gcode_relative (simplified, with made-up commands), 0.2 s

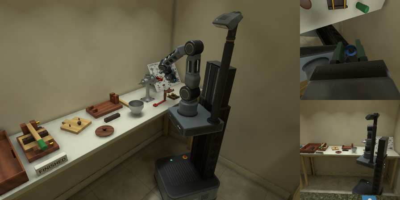R 57 -302 215, -60 -12 -79, -59 -61 54, 31. Base. Camera 674 1051 745, -25 -86 -44, -96 28 2

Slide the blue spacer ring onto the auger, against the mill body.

G91 G1 X43.3 Y12.6 Z7.5 A3.2 B3.0 C4.2 S1.0
